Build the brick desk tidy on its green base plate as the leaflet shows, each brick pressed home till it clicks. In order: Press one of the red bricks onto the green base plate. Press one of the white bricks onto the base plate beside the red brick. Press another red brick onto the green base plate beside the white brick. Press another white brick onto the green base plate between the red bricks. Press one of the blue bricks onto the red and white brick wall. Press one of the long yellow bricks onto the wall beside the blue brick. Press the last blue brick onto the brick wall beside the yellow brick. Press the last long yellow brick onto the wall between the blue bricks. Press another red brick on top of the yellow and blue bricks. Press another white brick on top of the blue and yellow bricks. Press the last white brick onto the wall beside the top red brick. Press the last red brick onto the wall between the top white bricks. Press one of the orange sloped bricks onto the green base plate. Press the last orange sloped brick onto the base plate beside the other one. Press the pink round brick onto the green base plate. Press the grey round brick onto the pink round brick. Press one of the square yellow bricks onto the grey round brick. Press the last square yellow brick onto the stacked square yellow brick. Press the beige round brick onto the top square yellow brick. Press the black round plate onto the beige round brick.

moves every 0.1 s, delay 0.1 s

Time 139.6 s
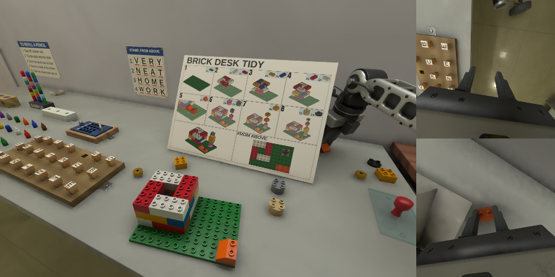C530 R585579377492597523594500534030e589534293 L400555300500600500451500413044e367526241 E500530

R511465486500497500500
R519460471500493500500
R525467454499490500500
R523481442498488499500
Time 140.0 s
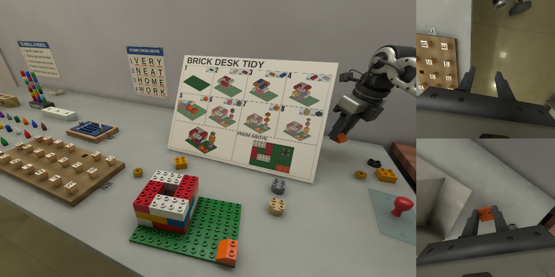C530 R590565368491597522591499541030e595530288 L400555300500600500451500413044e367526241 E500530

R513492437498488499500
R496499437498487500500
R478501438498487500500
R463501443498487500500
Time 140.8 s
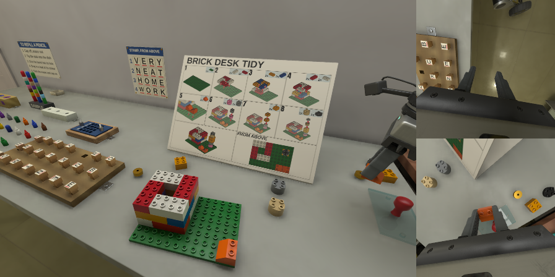C530 R573562322486598516571499571030e620533257 L400555300500600500451500413044e367526241 E500530

R435501471499486501500
R434501474499487501500
R433501476500487501500
R433500478500487501500
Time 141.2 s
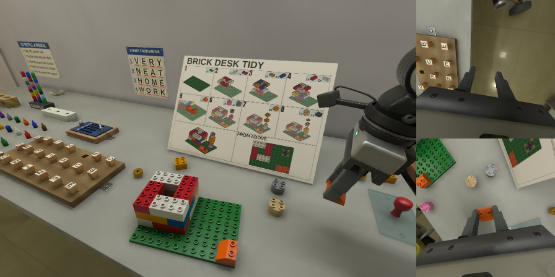C530 R547562310483598512556500583030e616531265 L400555300500600500451500413044e367526241 E500530

R433500480500487502500
R432501481500487502500e458493544
R432502482500487502500e451490542
R434506484500487502500
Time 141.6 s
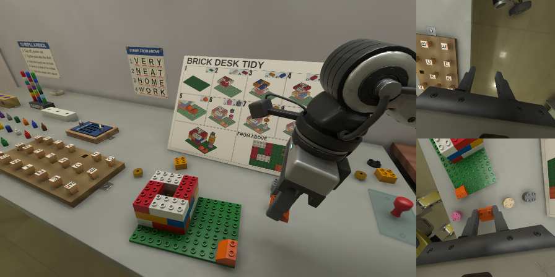C530 R518563301480598509539500592030e601529283 L400555300500600500451500413044e367526241 E500530

R437512486500488502500
R449517489500490502500
R469518493500494501500
R486516497
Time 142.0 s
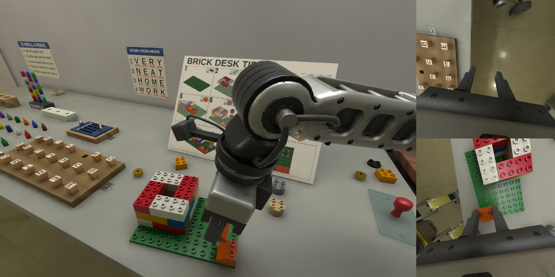C530 R495568295477597505524500597030e580528297 L400555300500600500451500413044e367526241 E500530

R495510500
R499505500
R500502500
hold
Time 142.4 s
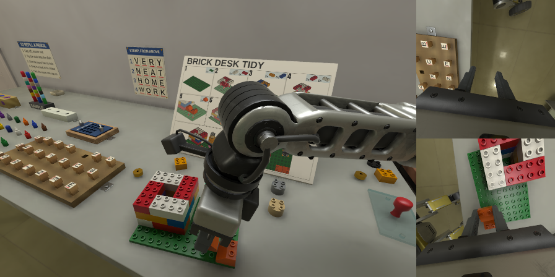C530 R493572295477597505523500597030e577531298 L400555300500600500451500413044e367526241 E500530

hold
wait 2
R499504501
R497508501
R498510500
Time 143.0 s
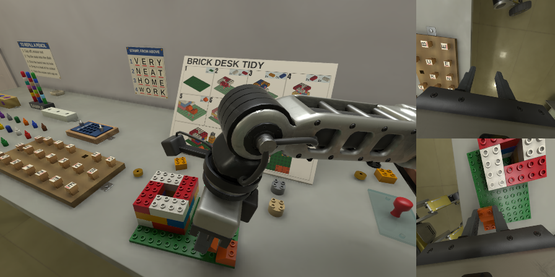C530 R493573295477597505523500597030e576531298 L400555300500600500451500413044e367526241 E500530

R500510500
R501509500
R501506500
R501505500
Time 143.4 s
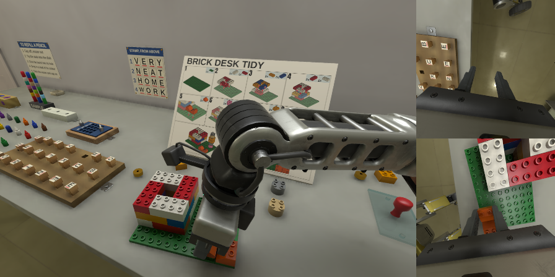C530 R493577295477597505523500597030e576533298 L400555300500600500451500413044e367526241 E500530

R501505500
R500507500
R499509500
R499513500
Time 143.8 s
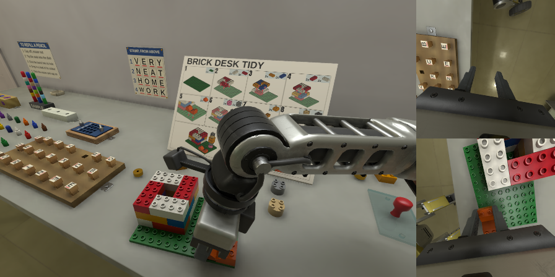C530 R493579295477597505523500597030e577535298 L400555300500600500451500413044e367526241 E500530

R499513500
R499514500
hold
R500509499
R501504499
R501502499
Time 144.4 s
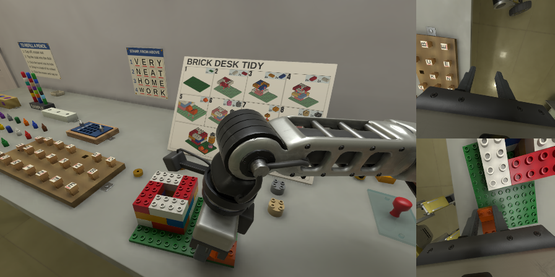C530 R492579295476597506523500597030e577535299 L400555300500600500451500413044e367526241 E500530

R501501499
R500500500
R500500500
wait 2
R500500500500499500520
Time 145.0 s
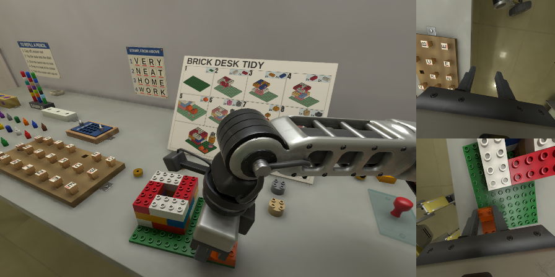C530 R493579295477597505523500597030e577535298 L400555300500600500451500413044e367526241 E500530

hold
hold
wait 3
R501496500
R501489499500500499500
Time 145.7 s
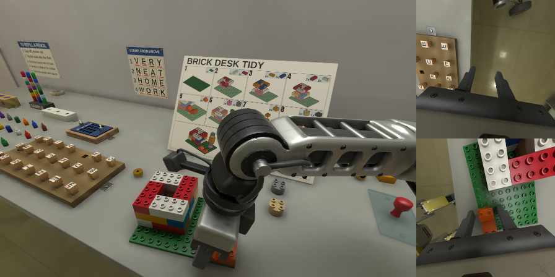C530 R493579295477597505522500597050e577535298 L400555300500600500451500413044e367526241 E500530

R509482492500496497500
R521477481500490493500
R535480470500484489500
R543490462500480486500
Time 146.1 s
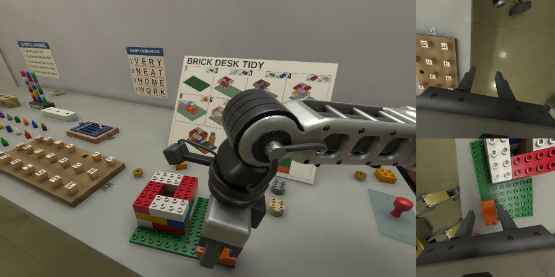C530 R497572291481598504516499599050e578530298 L400555300500600500451500413044e367526241 E500530

R541501465499481486500
R530509474498486490500
R517513485498491494500
R507512493
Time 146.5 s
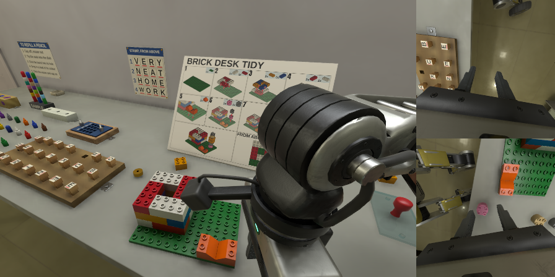C530 R513571278497600501490499600050e583527295 L400555300500600500451500413044e367526241 E500530

R502508498
hold
hold
hold
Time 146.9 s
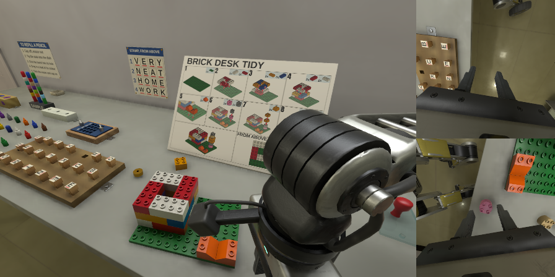C530 R515575276500600500487500599050e584529295 L400555300500600500451500413044e367526241 E500530

R499509501e500502500
R498516500500501500500
R499516500
R500512500
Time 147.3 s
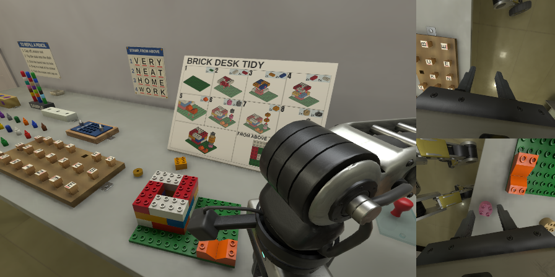C530 R514578276500600500487500599050e584530295 L400555300500600500451500413044e367526241 E500530

hold
hold
hold
R500500500500500500460
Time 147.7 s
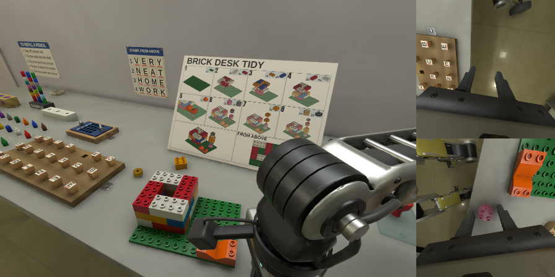C530 R514581276500600500488500599050e584532295 L400555300500600500451500413044e367526241 E500530

R500500500500500500460
R500500500500500500462
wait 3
R499496500
R499488501
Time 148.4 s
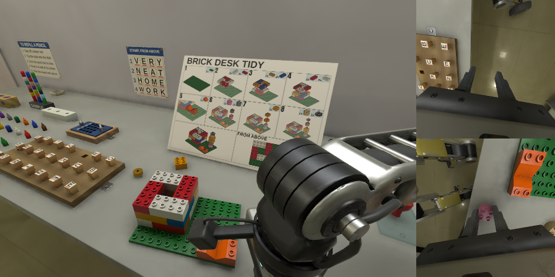C530 R514581276500600500488500599030e584532295 L400555300500600500451500413044e367526241 E500530

R497476510500498500500
R493464525500496500500
R488466540500495500500
R485480550500494499500
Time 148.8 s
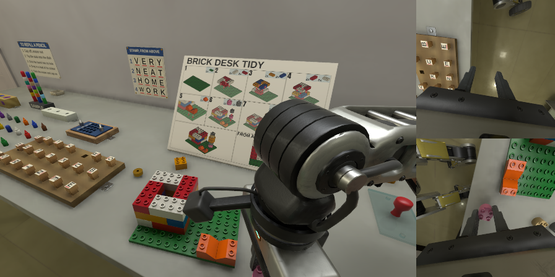C530 R513571281500600500485500599030e583527295 L400555300500600500451500413044e367526241 E500530

R484494556501493499500
R484502557501492500500
R486511548501493501500
R490523534501495500500
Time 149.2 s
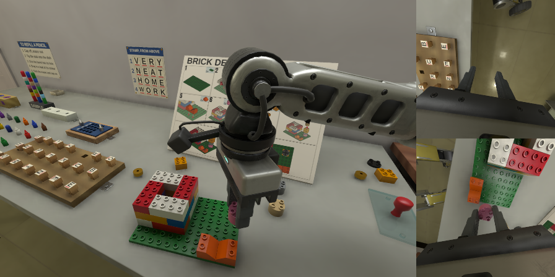C530 R506566303500600499475501597030e576526298 L400555300500600500451500413044e367526241 E500530

R495527519
R498522508
R499513502
hold
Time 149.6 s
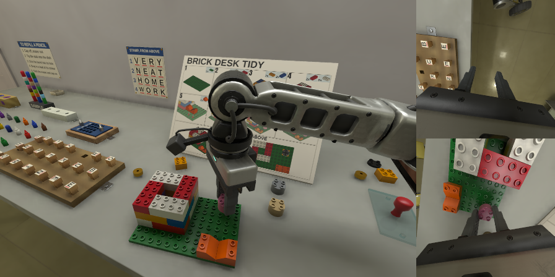C530 R503575313500600500471500596030e573531300 L400555300500600500451500413044e367526241 E500530

hold
hold
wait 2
R500502500
R500505500500499500500
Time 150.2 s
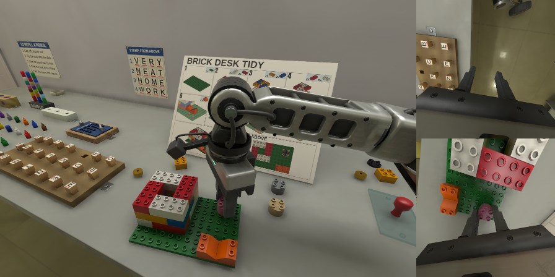C530 R503576313500600500471500596030e573532300 L400555300500600500451500413044e367526241 E500530

R500506500
R500505500
R500507500
R500510500
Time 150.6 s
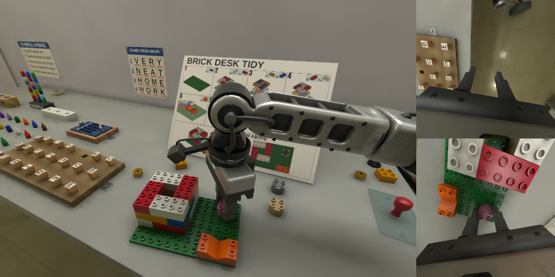C530 R503579313500600500470500595030e573533300 L400555300500600500451500413044e367526241 E500530

R500513500
R500514500
R500515500
hold
R500510500
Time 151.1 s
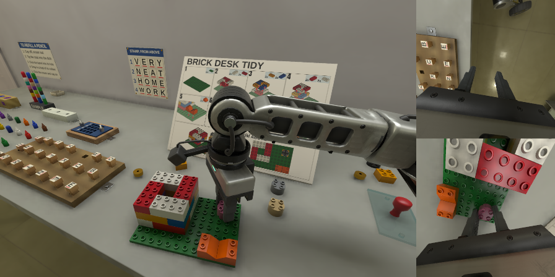C530 R503580314500600500470500595030e573534300 L400555300500600500451500413044e367526241 E500530

R500504499
R500502500
R500501500
R500500500
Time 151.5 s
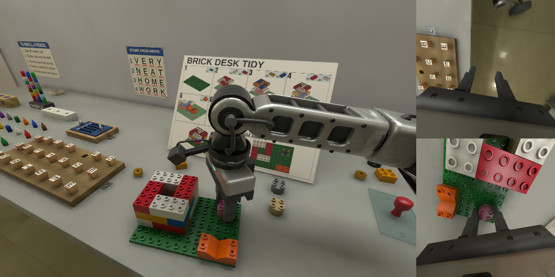C530 R503579313500600500470500595030e573534300 L400555300500600500451500413044e367526241 E500530

hold
hold
R500500500500500500520
hold
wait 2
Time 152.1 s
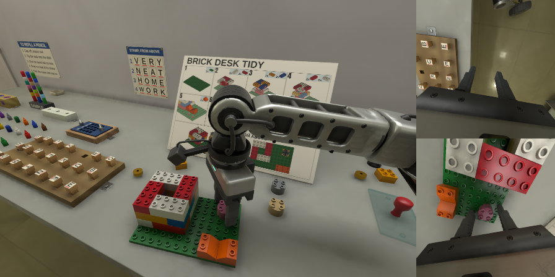C530 R503579313500600500470500595050e573534300 L400555300500600500451500413044e367526241 E500530

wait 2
R500496500
R501489500
R509480505500502500500
R522472512500505500500
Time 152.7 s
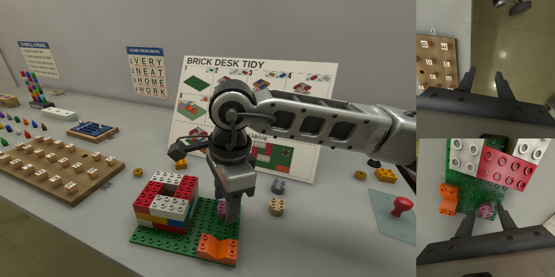C530 R503576313500600500470500595050e573533300 L400555300500600500451500413044e367526241 E500530

R536474518500508500500
R545485523500510500500e530491486
R550496526499511500500
R551501527500512500500
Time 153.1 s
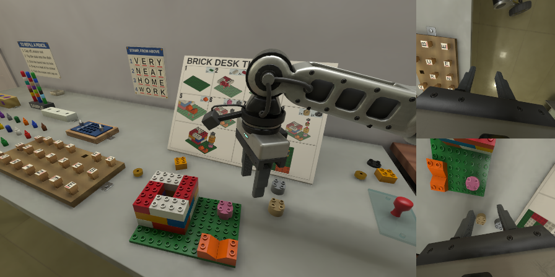C530 R519568322500600500482500598050e583528295 L400555300500600500451500413044e367526241 E500530

R543507522500510500500
R530514516500507499500
R516516509500504499500
R506514504
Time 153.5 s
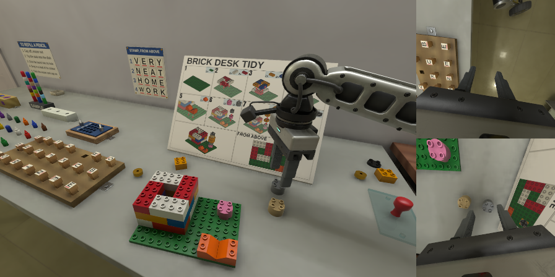C530 R535571330500600500495500600050e593530290 L400555300500600500451500413044e367526241 E500530

R501509501
hold
hold
R500500499
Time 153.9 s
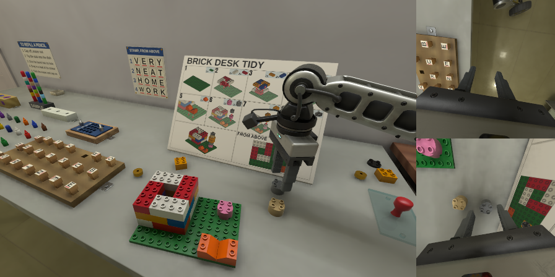C530 R536574331500600500496500600050e594532289 L400555300500600500451500413044e367526241 E500530

hold
hold
R499508501
R499516502500501500500
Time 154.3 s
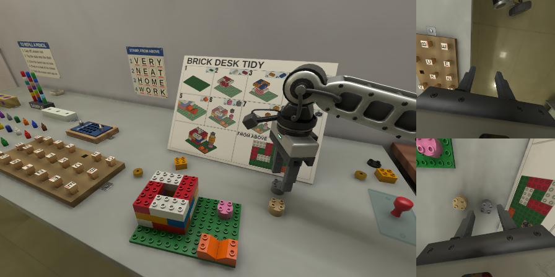C530 R536575331500600500496500600050e594532289 L400555300500600500451500413044e367526241 E500530

R499517501
R500511500
R500506500
hold
